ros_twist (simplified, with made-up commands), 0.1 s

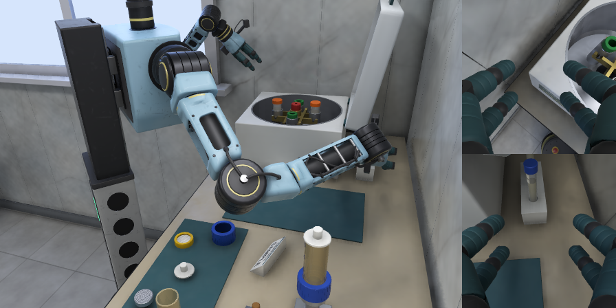R 527 -360 128, 63 53 -57, 64 -77 0, 65, tips 19 -41 131, 19 40 131, -19 40 131, -19 -40 131. L 481 197 291, 66 -9 -74, -14 -99 0, 45, tips 19 31 131, 19 -31 132, -19 -31 131, -19 31 131. Base. Camera -183 -983 602, 38 81 -45, 89 -45 -5

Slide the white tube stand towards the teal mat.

right_twist: {linear: {x: 0.104, y: 0.101, z: -0.144}, angular: {x: 0.13, y: -0.14, z: 0.44}}
right_gripper: {position: 0.065}
right_thumb: {thumb_x: 0.000, thumb_y: 0.000, thumb_z: 0.000}
right_index: {index_x: 0.000, index_y: 0.000, index_z: 0.000}
right_middle: {middle_x: 0.000, middle_y: 0.000, middle_z: 0.000}
right_ring: {ring_x: 0.000, ring_y: 0.000, ring_z: 0.000}
left_twist: {linear: {x: 0.000, y: 0.000, z: 0.000}, angular: {x: 0.00, y: 0.00, z: 0.00}}
left_gripper: {position: 0.045}
left_thumb: {thumb_x: 0.000, thumb_y: 0.000, thumb_z: 0.000}
left_index: {index_x: 0.000, index_y: 0.000, index_z: 0.000}
left_middle: {middle_x: 0.000, middle_y: 0.000, middle_z: 0.000}
left_ring: {ring_x: 0.000, ring_y: 0.000, ring_z: 0.000}
cmd_vel: {linear: {x: 0.000, y: 0.000}, angular: {z: 0.00}}
